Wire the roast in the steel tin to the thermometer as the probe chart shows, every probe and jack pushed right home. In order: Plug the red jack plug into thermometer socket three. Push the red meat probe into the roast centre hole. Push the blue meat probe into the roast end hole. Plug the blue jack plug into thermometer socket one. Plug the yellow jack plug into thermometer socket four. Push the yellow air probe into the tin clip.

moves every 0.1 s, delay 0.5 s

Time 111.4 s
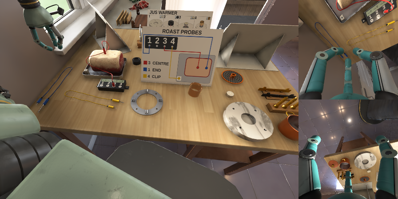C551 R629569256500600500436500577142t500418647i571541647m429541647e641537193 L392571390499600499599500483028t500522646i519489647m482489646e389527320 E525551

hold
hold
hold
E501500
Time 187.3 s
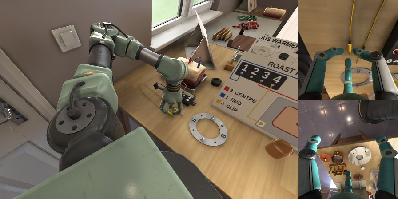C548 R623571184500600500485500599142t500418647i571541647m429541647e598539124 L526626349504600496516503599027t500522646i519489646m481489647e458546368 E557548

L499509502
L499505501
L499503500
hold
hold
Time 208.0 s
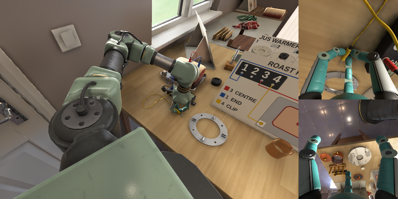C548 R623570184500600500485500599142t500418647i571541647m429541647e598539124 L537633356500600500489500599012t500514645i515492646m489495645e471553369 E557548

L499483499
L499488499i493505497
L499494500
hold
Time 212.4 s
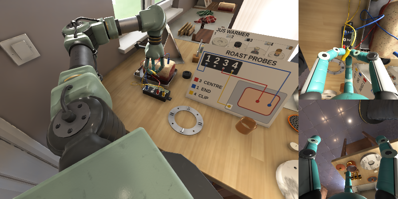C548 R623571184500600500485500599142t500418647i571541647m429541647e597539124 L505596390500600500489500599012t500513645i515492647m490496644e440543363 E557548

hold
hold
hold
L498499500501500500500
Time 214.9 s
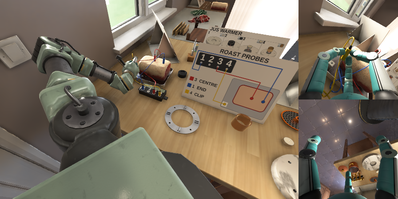C548 R624571184500600500485500599142t500418647i571541647m429541647e598539124 L475605424511505599546411499011t500513645i515492647m490496644e422552354 E557548

hold
hold
hold
hold
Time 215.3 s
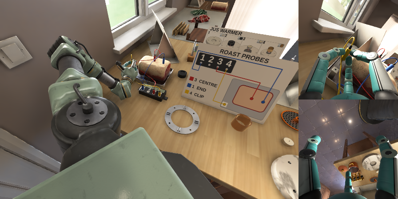C548 R623571184500600500485500599142t500418647i571541647m429541647e598539124 L473607426512495599549413490011t500513645i515491647m490496644e426553356 E557548

L500498499
hold
hold
hold
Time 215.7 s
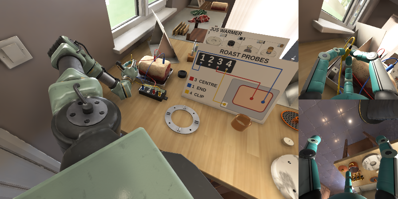C548 R623571184500600500485500599142t500418647i571541647m429541647e598539124 L474607426512495599549413490011t500513645i515491647m490496644e426553356 E557548

Re502504502 L498501499e497505498
L497504498
L496507497
L497506496
L498506498
L499506499
L500505501
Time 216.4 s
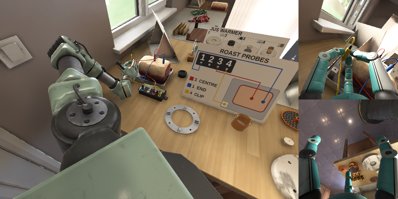C548 R623570184500600500485500599142t500418647i571541647m429541647e598539124 L473607426512495599549413490011t500513645i515491647m490496644e426553356 E557548

L500504501
L500503500
L499503499
hold
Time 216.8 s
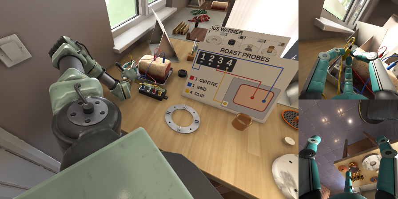C548 R623570184500600500485500599142t500418647i571541647m429541647e598538124 L473609425512495599549413490011t500513645i515491647m490496644e428554357 E557548

hold
hold
hold
L500500499t500495498i489506494m508503497
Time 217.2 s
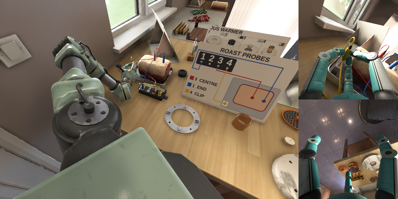C548 R623570184500600500485500599142t500418647i571541647m429541647e598538124 L473611425512495599549413490011t500513645i515491647m490496644e429555358 E557548

L500502499t500486493i478513486m518509489
L499504499t500477486i467519474m528514477
L499504500t500477484i466520471m529513475
L499502500497500501500t500485490i474516480m520508484
L500500499494500501500t500500498i491506494m503498497
L499498499489500501500t500510503i504498501m490491504
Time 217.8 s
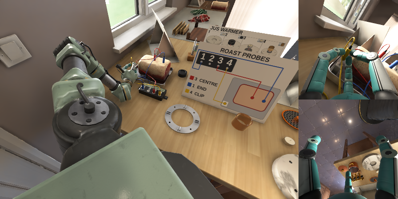C548 R623570184500600500485500599142t500418647i571541647m429541647e598538124 L473612425512495599549413490009t500512645i514491647m492498644e430555358 E557548

L498496500484500501500t500512503i506497501m489490504
Re500500501 L498494501478500503500t500511503i505496501m489489504e468484480
L498492501473500503500t500505502i503498501m495494502e467483479
L498492500470500504500t500501500m499498500
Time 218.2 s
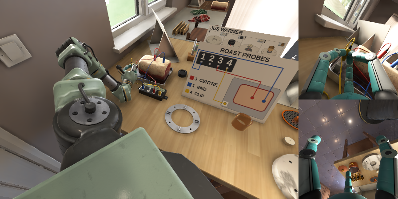C548 R623570184500600500485500599142t500418647i571541647m429541647e598538124 L473613426512497599550414491004t500509643i512492646m493501643e429555358 E557548

L499492500469500503500t500499500
L500493501470501503500
L500493502470501503500t500499500
L499494502471500504500
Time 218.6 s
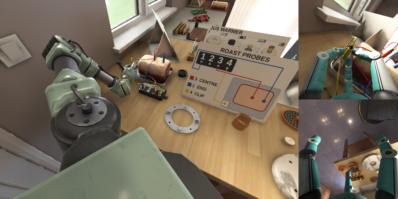C548 R623570184500600500485500599142t500418647i571541647m429541647e598539124 L472613426511519598552415511025t500521646i518490647m482490646e419550351 E557548

L499494502471500504500
L499495502470500503500
L500495502469500503500
L501495502468500503500
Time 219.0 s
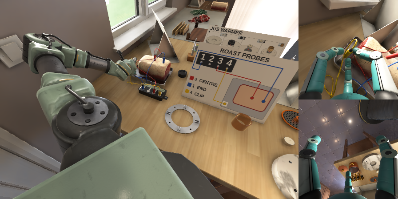C548 R624570184500600500485500599142t500418647i571541647m429541647e598539124 L472612426509555583555428542026t500521647i518490647m482490646e413546347 E557548

L501496502468501503500
L501496502470501503500
L501497501473500503500
L501498501478500503500
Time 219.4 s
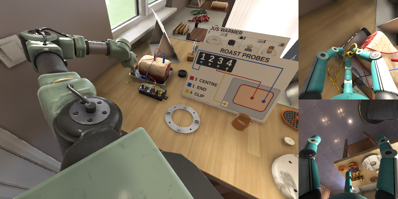C548 R623570184500600500485500599142t500418647i571541647m429541647e598539124 L472611427506582557557451565025t500521647i518490647m482490646e417545351 E557548

L500498500483500502500
L499498499490500501500
L499498499
L499498499499499501500
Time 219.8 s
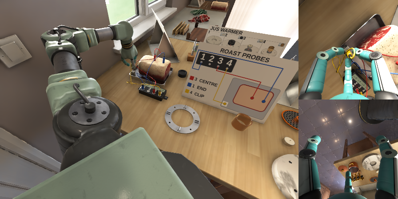C548 R623570184500600500485500599142t500418647i571541647m429541647e598539124 L472610427502598521560482578025t500521647i518490647m482490646e431548359 E557548

hold
hold
L500498499500493500500
L500498500500485500500
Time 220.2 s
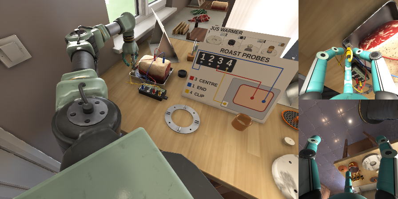C548 R623570184500600500485500599142t500418647i571541647m429541647e598539124 L472610427500600501560499580025t500521647i518490647m482490646e440550363 E557548

L499497500500479500500
L499497500500479500500t500496500i496502500m503502501
L499497500501482500500t500495500i495503500m503502500
L500498499501487500500m504503500
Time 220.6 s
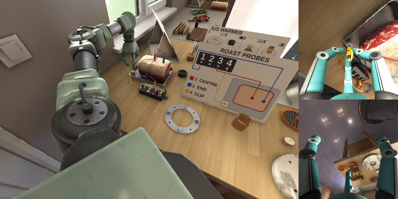C548 R623570184500600500485500599142t500418647i571541647m429541647e598539124 L472610427500600500559500581025t500521647i518490647m482490646e441550364 E557548

L500498499500493500500t500493497i491505496m509505496
L499498499500497500500t500499500i499500500m502501500
hold
Lt500498499i496502498m504502498
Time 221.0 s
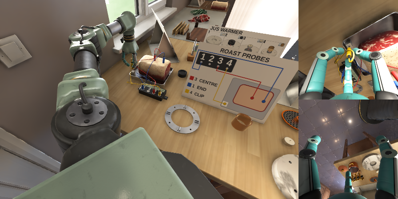C548 R623570184500600500485500599142t500418647i571541647m429541647e598539124 L472610428500600500537500593022t500518647i516490647m483490647e442550364 E557548

Lt500485492i480512487m519511488
Lt500475484i469518475m530517476
Lt500473482i469518472m531518473
hold
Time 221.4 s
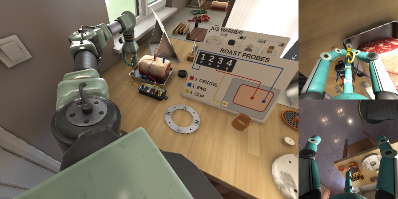C548 R623570184500600500485500599142t500418647i571541647m429541647e598539124 L472610428500600500528500596012t500514646i512493646m488493646e442550364 E557548

hold
hold
L500498498
L501498498
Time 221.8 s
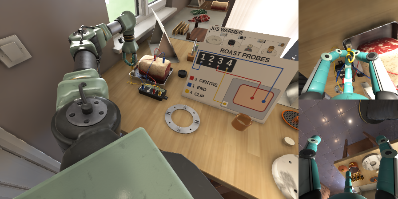C548 R623570184500600500485500599142t500418647i571541647m429541647e598539124 L472610428500600500528500596006t500512645i508495645m491495644e442550364 E557548

hold
L501499498
hold
L500500499
L500501499
L500502499
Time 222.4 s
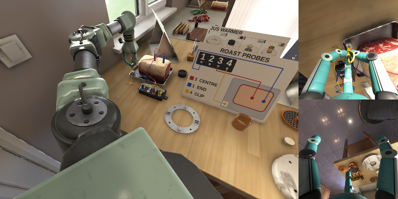C548 R623570184500600500485500599142t500418647i571541647m429541647e598539124 L472610428499600500528500596005t500512645i508494644m492494644e442550364 E557548

L500503498
L500505498
L500507499
L499509499
